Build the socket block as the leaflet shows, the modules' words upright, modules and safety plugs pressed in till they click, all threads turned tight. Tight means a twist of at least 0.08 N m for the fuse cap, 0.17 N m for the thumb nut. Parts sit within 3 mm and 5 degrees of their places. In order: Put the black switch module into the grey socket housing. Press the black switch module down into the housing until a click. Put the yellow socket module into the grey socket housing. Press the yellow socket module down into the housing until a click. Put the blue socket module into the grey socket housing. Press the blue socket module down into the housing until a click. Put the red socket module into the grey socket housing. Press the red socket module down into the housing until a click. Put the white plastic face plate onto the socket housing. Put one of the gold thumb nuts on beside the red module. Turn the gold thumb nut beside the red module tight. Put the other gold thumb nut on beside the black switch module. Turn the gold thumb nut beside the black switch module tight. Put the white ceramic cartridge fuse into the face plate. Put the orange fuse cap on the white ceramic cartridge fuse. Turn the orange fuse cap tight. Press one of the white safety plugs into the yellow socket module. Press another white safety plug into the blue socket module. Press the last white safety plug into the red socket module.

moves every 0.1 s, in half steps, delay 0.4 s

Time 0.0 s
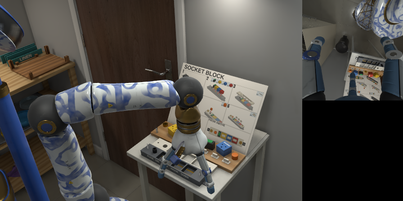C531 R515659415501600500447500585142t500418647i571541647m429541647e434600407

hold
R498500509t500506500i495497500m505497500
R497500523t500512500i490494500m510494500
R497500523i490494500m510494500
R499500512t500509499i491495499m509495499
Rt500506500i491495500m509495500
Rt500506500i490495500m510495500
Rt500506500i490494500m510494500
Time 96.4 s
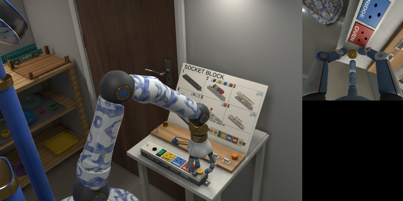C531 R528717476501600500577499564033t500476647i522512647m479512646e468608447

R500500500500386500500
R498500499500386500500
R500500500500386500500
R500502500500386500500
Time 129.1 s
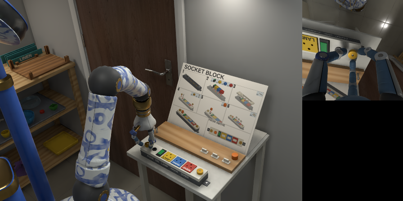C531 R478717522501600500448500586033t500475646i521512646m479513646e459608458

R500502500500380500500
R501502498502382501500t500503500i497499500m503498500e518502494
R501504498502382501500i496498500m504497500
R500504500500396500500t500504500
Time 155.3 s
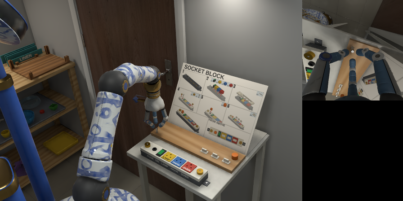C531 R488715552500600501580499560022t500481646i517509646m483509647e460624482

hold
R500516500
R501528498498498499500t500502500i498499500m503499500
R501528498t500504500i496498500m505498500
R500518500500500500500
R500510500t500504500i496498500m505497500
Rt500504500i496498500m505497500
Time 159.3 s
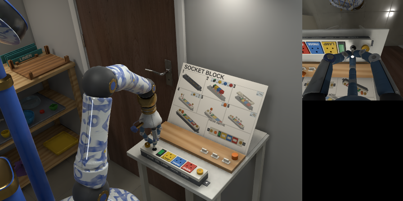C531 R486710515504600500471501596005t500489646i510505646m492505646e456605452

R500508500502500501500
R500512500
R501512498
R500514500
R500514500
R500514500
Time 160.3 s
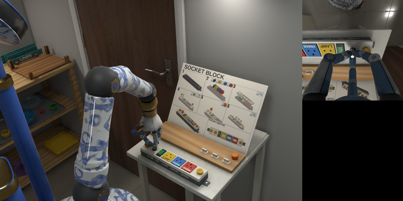C531 R486714515503600501472500596005t500489646i510505646m492505646e457606453

hold
hold
hold
Rt500506497i493496496m507496496
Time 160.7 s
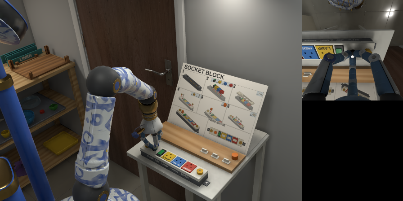C531 R486717515503600501471500596005t500489646i510505646m492505646e458607455

Rt500502499i498499499m503498499
Rt500499500i501500500m499500500
Rt500499500i501501500m499501500
Rt500498500i501501500m498501500
Rt500498500i502501500m498501500
Rt500496500i503502500m497502500
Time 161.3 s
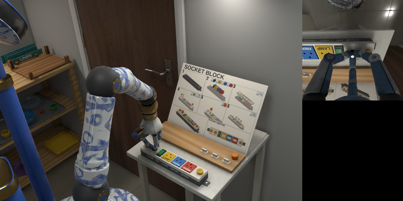C531 R486717515503600502472499596006t500489646i510505646m492505646e458607454

Rt500497500m495502500
Rm496502500
hold
Rt500499500
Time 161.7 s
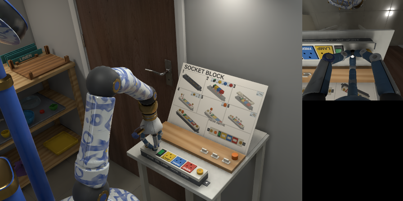C531 R486717515503600502471499596010t500486646i512506646m490506647e458607454

R500492500
R501482498
R511468496
R525464494499498502500t500497501i503502501m497502500
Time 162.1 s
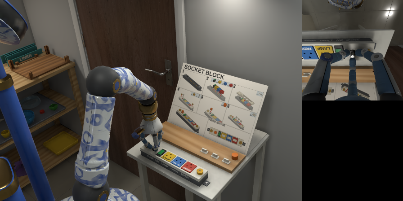C531 R486717515503600502472499596017t500483646i515508646m486508647e458607454

R557476489499492502500t500491501i508505501m492505500
R588494483500486500500t500491500i508505500e527510508
R606506479500482500500
R609508479498478499500
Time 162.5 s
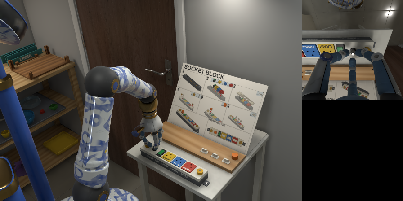C531 R486714515503600502471499596018t500483646i515508646m485508647e457606452

R610506480498476499500
R611506478500476500500
R611508478500476500500
R610508477500476500500
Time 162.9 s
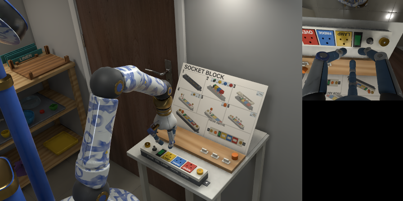C531 R503711512502600501463500593035t500474647i522512647m478513647e462607453

R610508477500474500500
R609506479500476500500
R609508479500476500500
R605508481498478499500
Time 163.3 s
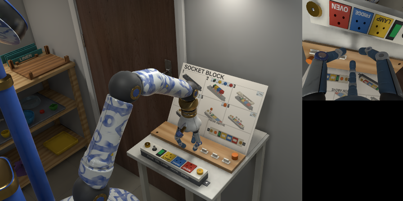C531 R523712508502600501449500586037t500473646i523513646m477513647e475613455

R590506482500484497500
R570506486501492498500
R546508490
R528510494
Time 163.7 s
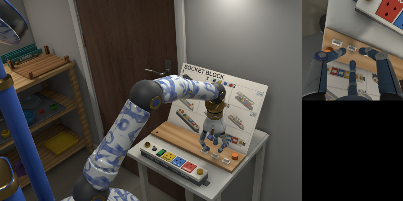C531 R549714502500600500433500574037t500473646i523513646m477513647e489623455

R513508500
R504504501
R500504500
hold
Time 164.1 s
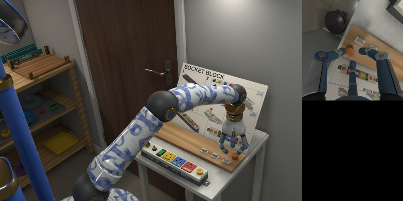C531 R564715499500600500427500569037t500473646i523513646m477513647e499632456

hold
hold
hold
R499514502
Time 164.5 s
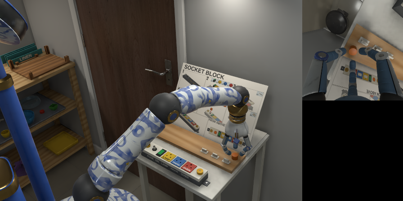C531 R566717499501600500427500569037t500473646i523513646m477513647e500634456

R500528503t500502500i498499500m503498500
R502530501t500504500i496498500m505497500
R500520500t500504500
Rt500504500i496498500m505497500
Rt500504500i496498500m505497500
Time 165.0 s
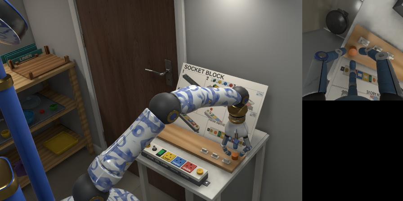C531 R566718499501600500427501569037t500473646i523513646m477513647e500634456

Rt500504500i496498500m505497500
Rt500504500i496498500m505497499
Rt500501499i498499499m503498498
Rt500504498i494496497m507496496
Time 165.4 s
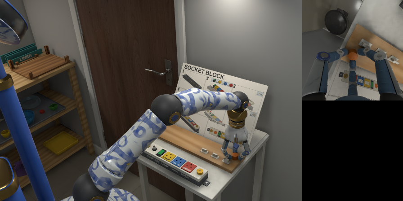C531 R566722499501600500427500569028t500477646i519511646m482511647e501636457

Rt500507496i490494494m511494494
Rt500509496i489494494m511494494
R500500500
Rt500508497
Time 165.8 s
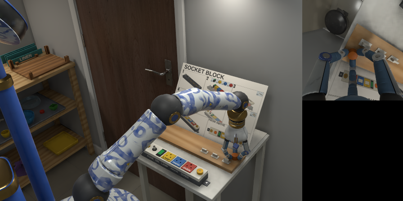C531 R566722499501600500427500569023t500480647i518510647m485509647e501636457

Rm510494495
hold
R496492499
R489476501500498500500
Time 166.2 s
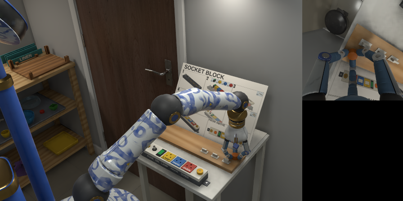C531 R566722499501600500427500569021t500480646i517509646m486508646e501636457

R467468507500488500500
R433470514500470500500
R407476518500444500500
R394482518500420500500
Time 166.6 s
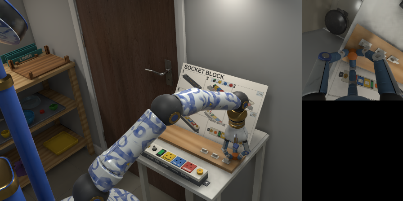C531 R566722499501600500427500569021t500480646i516509646m486508646e501635456

R390486520502406501500
R388488519500400503500
R387488520502398501500
R387488520502398501500
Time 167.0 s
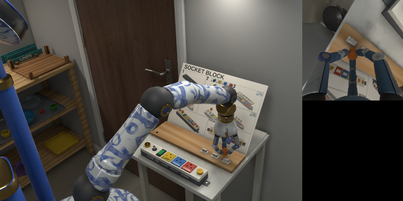C531 R556717501501600500418501557021t500480646i516509646m486508646e493626454

R388486519502400501500
R389486522502400501500
R394488521502406501500
R401490519502414501500e488490480
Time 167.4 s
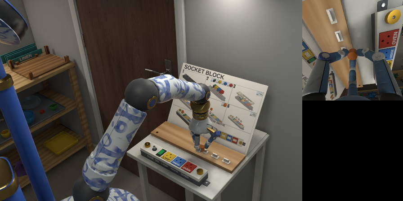C531 R533714505501600501400501492021t500480646i516509646m486508646e483616449

R408492517502424501500e525504469
R420492514502444501500e536512470
R433494514502466501500e529512482
R451498510e518508494
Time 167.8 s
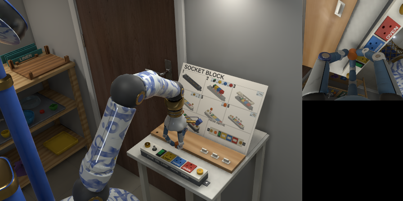C531 R507711511501600502437502422021t500480646i516509646m486508646e475610446

R471502508e513506500
R488504503500500503500e513508500
R494506501e514510498
Ri491495496m509493495e515508497
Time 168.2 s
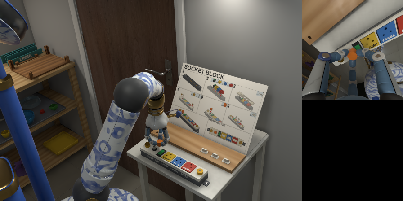C531 R490710514500600502475502403020t500480646i516509646m486508646e479611441

Re515508497
hold
Re512508497
hold
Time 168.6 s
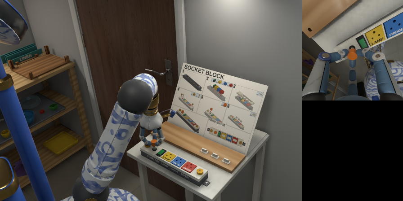C531 R486711515500600502477502403020t500480646i516509646m486508646e481612440

hold
hold
R500500500
R502504501503500502500e512506491
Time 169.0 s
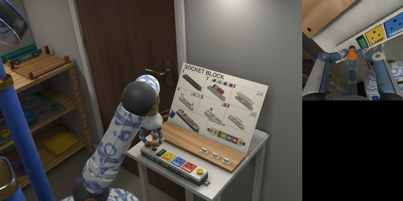C531 R486711515499600502477502403021t500480646i516509646m485508646e484614440

R503506500506500505500e522512485
R501510498e524514489
R501514498e521514496
R499516502e513512503
R500516500500500503500e508508503
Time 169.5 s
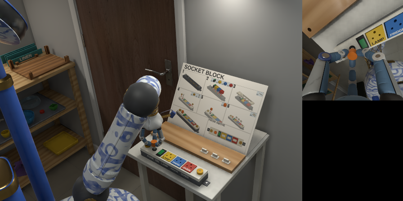C531 R486712515499600503477503403021t500480646i516509646m485508646e485615439

Re503502502
R500502500500500500500
hold
hold
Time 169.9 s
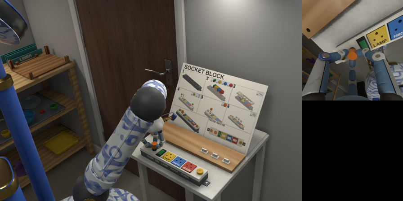C531 R486714515497600505477504403021t500480646i516509646m485508646e490617438

Rt500509496i492494496m510495495
hold
R500500500500514500500t500511495i490493495m512494494
R500500500500540500500m512493494
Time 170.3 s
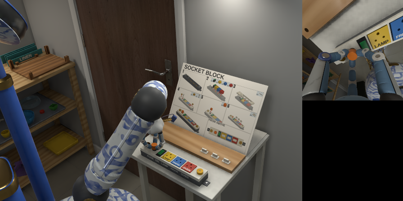C531 R486716515496600505477504403020t500480646i516509646m485508646e490618438

R498500499500570500500
R498500499500596500500
R500498500500610500500
R500498500500616500500
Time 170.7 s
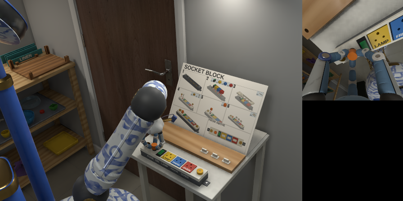C531 R486716515496600505473504404020t500481646i516509646m485508646e489617438

R500498500498616499500
R500498500498616499500
R500498500500616500500
R500498500500616500500m513492493
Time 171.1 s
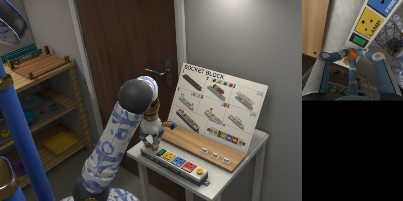C531 R485716515500600507421505439020t500481646i516509646m485508646e480611441

R500498500498616499500
R500498500498616499500
R500498500500616500500
R500498500500616500500
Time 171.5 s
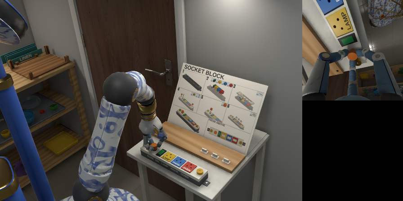C531 R485716515506600505402505518020t500481646i516509646m485509646e470608446

R500498500500616500500
R500498500500616500500
R500498500500616500500e497504513
R500498500500616500500i489493494m512491493
